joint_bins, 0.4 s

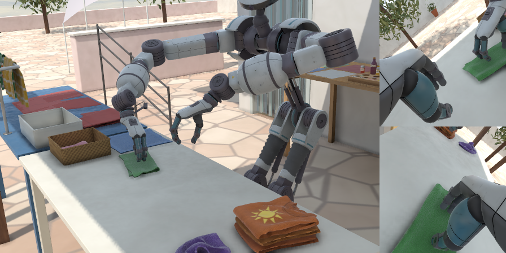R joints 112 28 -107 75 121 -41 -50, 815 -7 43, 1 2 -100, 18 98 2, 62, tips 21 17 153, 30 99 155, 6 99 155. L joints 132 63 -122 119 42 -40 66, 721 244 161, 17 -5 -98, -95 27 -18, 44, tips 21 -26 153, 29 -90 155, 6 -90 154. Torso joints 452. Base. Camera 1583 1714 747, -49 -82 -30, -85 53 -5

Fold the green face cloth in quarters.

121 125 133 120 130 123 115 134 128 128 128 128 128 128 128 128 128 128 128 128 128 128 128 128 95 128 128 128 128 128 128 128 128 128 128 128 128 128
